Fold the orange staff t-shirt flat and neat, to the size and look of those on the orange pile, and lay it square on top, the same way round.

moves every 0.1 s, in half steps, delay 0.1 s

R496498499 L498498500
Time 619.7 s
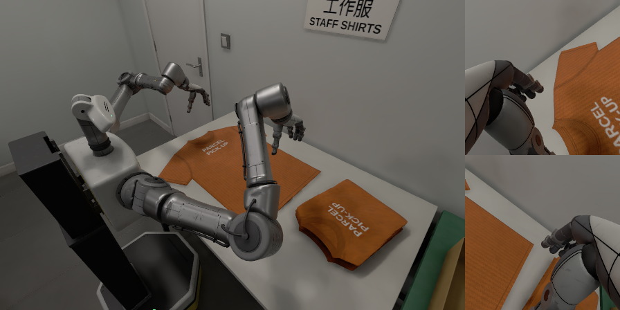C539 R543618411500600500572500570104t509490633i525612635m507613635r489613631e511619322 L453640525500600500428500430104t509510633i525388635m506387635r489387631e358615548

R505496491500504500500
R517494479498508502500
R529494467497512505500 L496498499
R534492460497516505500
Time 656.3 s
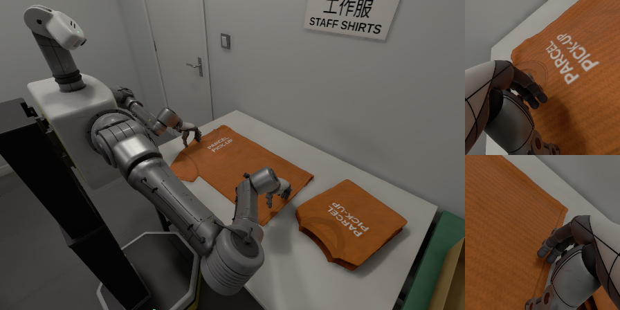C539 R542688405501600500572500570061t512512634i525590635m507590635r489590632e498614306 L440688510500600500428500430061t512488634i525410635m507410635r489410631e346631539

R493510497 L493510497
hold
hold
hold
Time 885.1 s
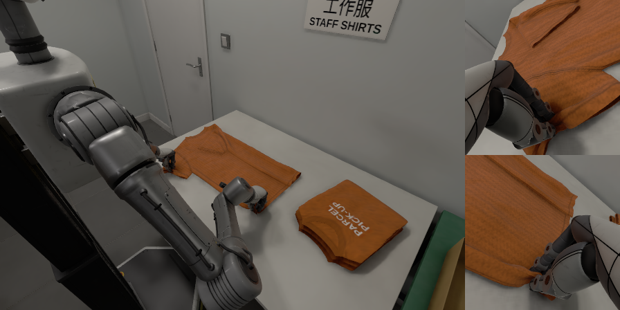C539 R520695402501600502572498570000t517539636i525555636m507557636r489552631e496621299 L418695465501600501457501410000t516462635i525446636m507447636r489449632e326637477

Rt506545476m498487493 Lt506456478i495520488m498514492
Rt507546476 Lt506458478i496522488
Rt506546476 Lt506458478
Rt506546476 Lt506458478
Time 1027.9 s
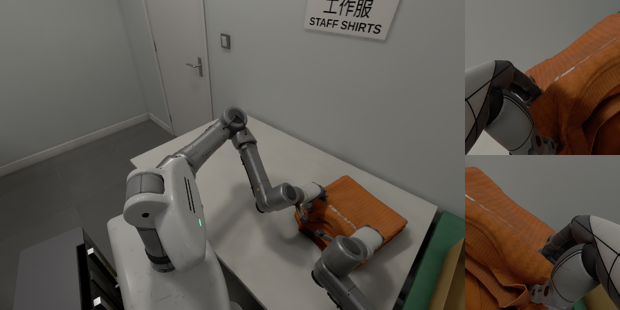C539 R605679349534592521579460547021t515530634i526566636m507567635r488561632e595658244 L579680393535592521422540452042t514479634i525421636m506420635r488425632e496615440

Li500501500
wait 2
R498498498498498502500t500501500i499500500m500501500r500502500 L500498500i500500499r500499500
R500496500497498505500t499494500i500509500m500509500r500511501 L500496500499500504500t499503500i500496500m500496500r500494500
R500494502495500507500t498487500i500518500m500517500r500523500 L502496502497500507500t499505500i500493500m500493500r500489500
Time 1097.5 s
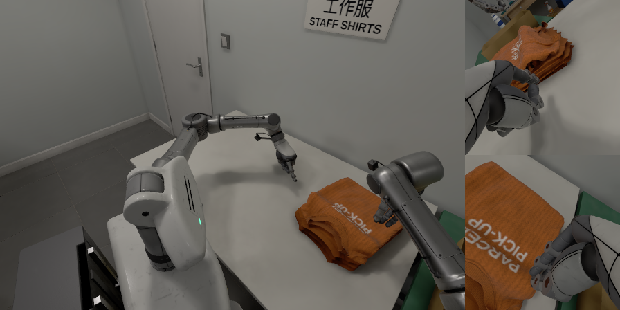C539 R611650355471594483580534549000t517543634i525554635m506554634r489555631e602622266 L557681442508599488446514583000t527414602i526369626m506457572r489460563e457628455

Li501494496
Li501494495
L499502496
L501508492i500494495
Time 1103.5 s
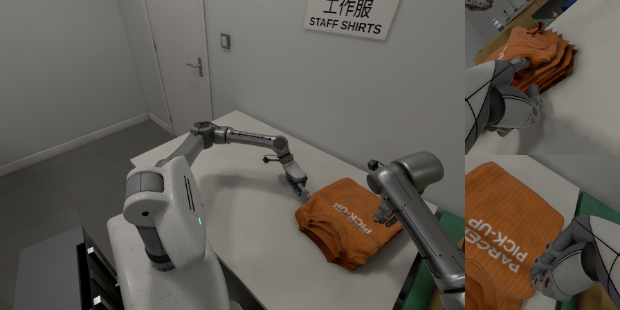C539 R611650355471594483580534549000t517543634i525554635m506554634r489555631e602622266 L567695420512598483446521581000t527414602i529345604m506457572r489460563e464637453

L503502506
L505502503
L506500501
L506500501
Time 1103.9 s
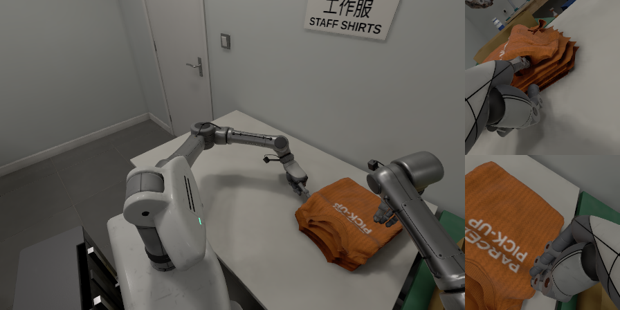C539 R611650355471594483580534549000t517543634i525554635m506554634r489555631e602622266 L568696421512598483446521581000t527414602i529345604m506457572r489460563e465637453

L506500501
hold
L502498500
hold
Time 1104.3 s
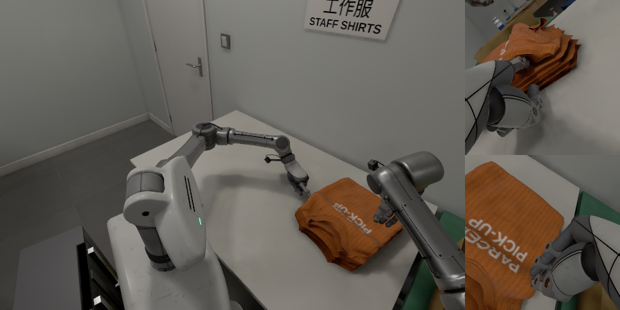C539 R611650355471594483580534549000t517543634i525554635m506554634r489555631e602622266 L569696422511598483446521581000t527414602i529345604m506457572r489460563e466638452

hold
hold
L500496498502500502500
L502494498
L502492498505502503500
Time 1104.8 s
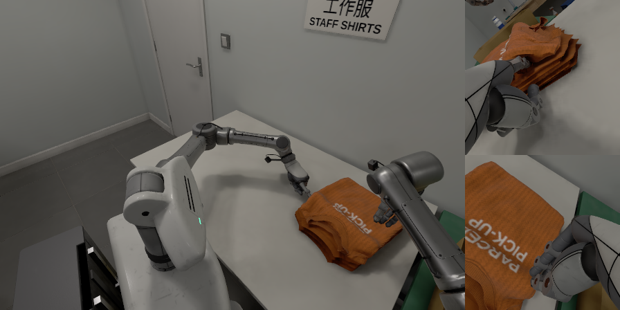C539 R611650355471594483580534549000t517543634i525554635m506554634r489555631e602622266 L569696422511598483446520582000t527414602i529345604m506457572r489460563e466638452

L502494498505502503500
L502496498507500505500
L502498498507500505500
hold
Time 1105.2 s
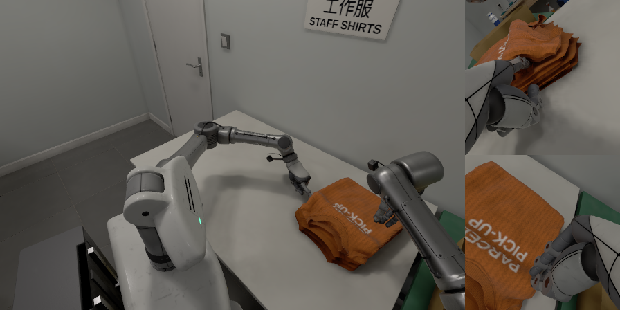C539 R611650355471594483580534549000t517543634i525554635m506554634r489555631e602622266 L570695422508599487446515582000t527414602i529345604m506457572r489460563e468636452

L500498498
L498502498
L498504498
L498504498
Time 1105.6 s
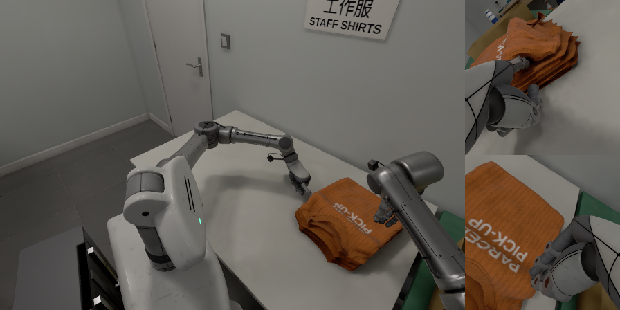C539 R611650355471594483580534549000t517543634i525554635m506554634r489555631e602622266 L570695422507599488446514583000t527414602i529345604m506457572r489460563e469636452

L500502498
hold
hold
L498498498
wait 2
L498500498
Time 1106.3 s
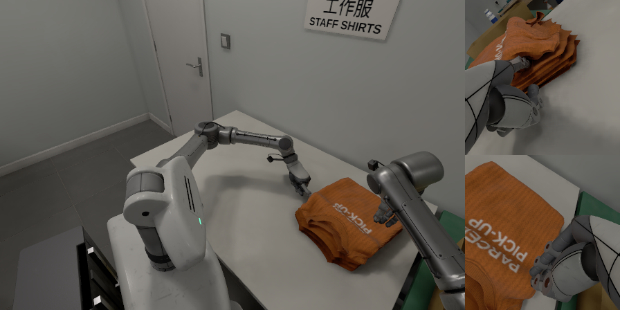C539 R611650355471594483580534549000t517543634i525554635m506554634r489555631e602622266 L570696422507599488446514583000t527414602i529345604m506457572r489460563e469636452

L498500498502500500500
L500502498
L499502496504498501500
hold
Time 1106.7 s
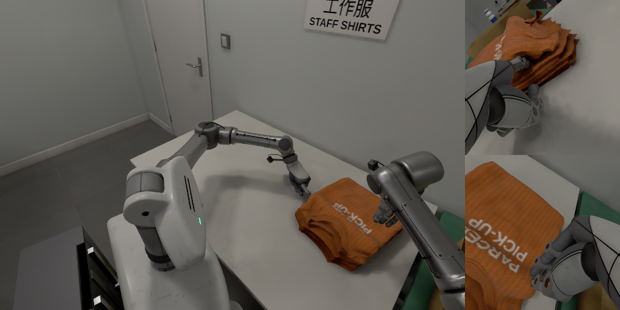C539 R611650355471594483580534549000t517543634i525554635m506554634r489555631e602622266 L570697422508599489446514583000t527414602i529345604m506457572r489460563e469636452

L498500498
hold
hold
hold
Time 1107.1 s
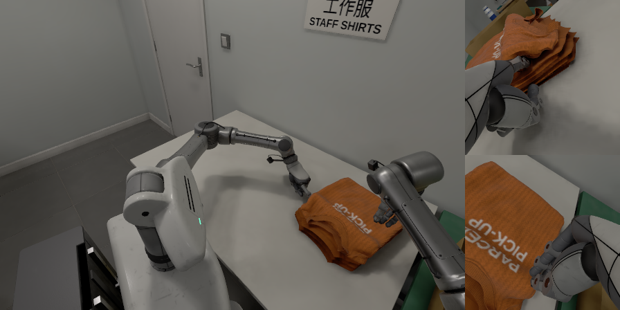C539 R611650355471594483580534549000t517543634i525554635m506554634r489555631e602622266 L570697422507599490445512583000t527414602i529344604m506457572r489460563e469636452

L497498496502500502500
hold
L497498496502502502500
hold
L497500496502500502500
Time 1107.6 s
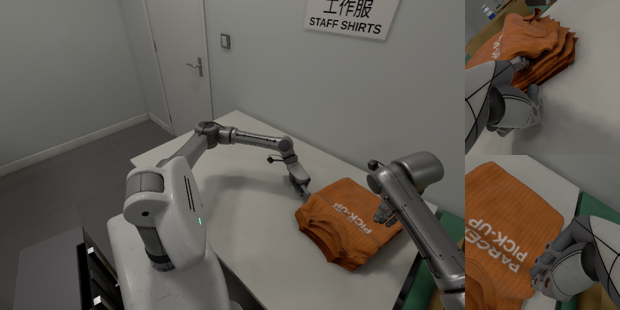C539 R611650355471594483580534549000t517543634i525554635m506554634r489555631e602622266 L569697422506599490445511583000t527414602i529344604m506457572r489460563e469636452

L495498497
L493498495e502494500
L493498495
L493498495
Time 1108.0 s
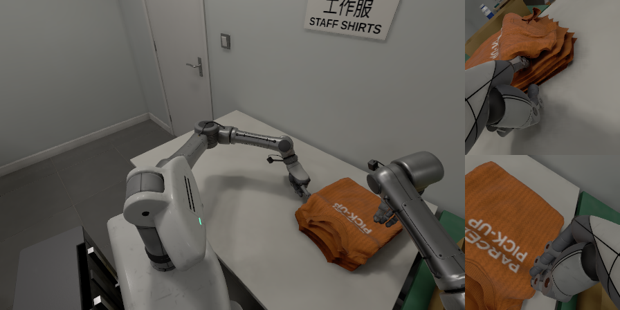C539 R611650355471594483580534549000t517543634i525554635m506554634r489555631e602622266 L569697422506599491445511583000t527414602i529344603m506457572r489460563e469635452

L491500493
L491500493
L491498493
L491498493
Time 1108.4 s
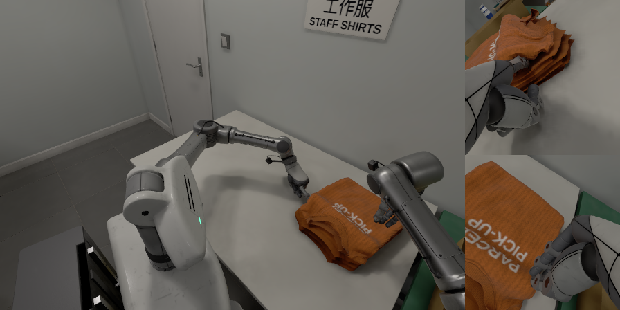C539 R611650355471594483580534549000t517543634i525554635m506554634r489555631e602622266 L567697421506599491445511583000t527414602i529344603m506457572r489460563e467634453

L491498493
L491498493
L493498495
hold
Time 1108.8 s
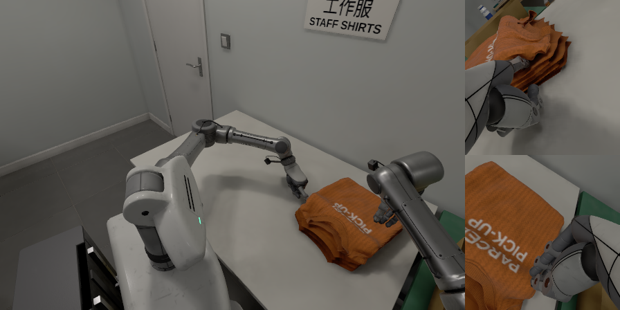C539 R611650355471594483580534549000t517543634i525554635m506554634r489555631e602622266 L566697420506599491445510583000t527414602i529344604m506457572r489460563e466634453

hold
hold
L497498496
L495498495
L493498495
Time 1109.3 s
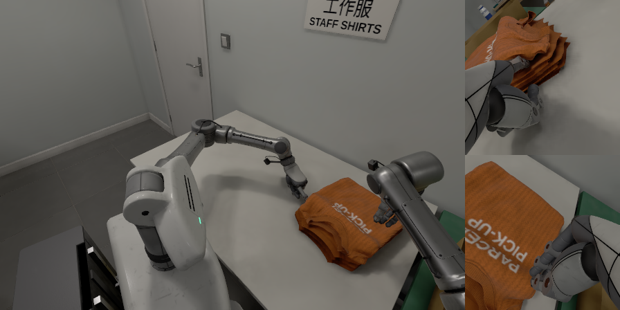C539 R611650355471594483580534549000t517543634i525554635m506554634r489555631e602622266 L565697419506599491445510583000t527414602i529344604m506457572r489460563e466634453

L493498495
L493498495502500500500
L493498495
L493498495
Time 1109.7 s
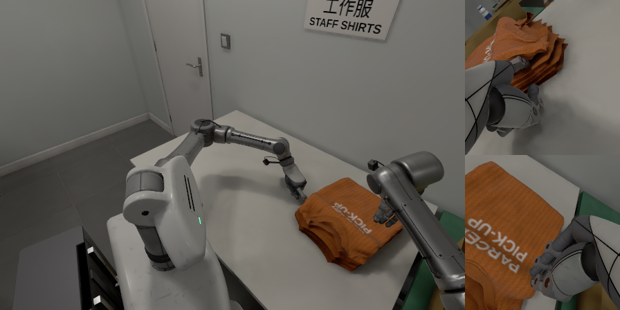C539 R611650355471594483580534549000t517543634i525554635m506554634r489555631e602622266 L564697419506600492445510583000t527414602i529344604m506457572r489460563e465634453

L491498493
L491498493
L491498493
L493498493
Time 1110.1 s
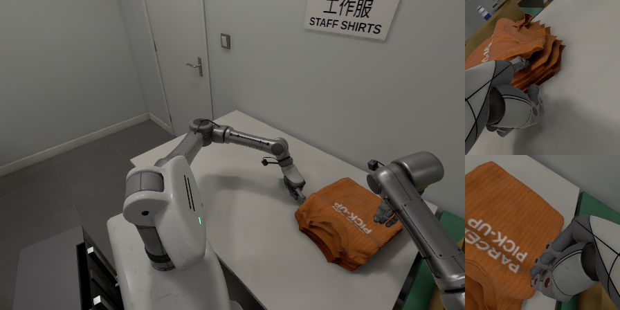C539 R611650355471594483580534549000t517543634i525554635m506554634r489555631e602622266 L563697418506600492445510583000t527414602i529344604m506457572r489460563e463633454

L493498493502502502500
L491498493
L491498493
L491498495
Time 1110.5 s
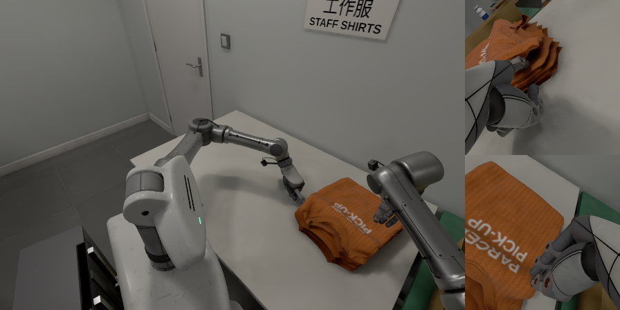C539 R611650355471594483580534549000t517543634i525554635m506554634r489555631e602622266 L561697417505600493446509583000t527414602i528344604m506457572r489460563e462633454

L493498495
L493498495
L493498495
L495498495
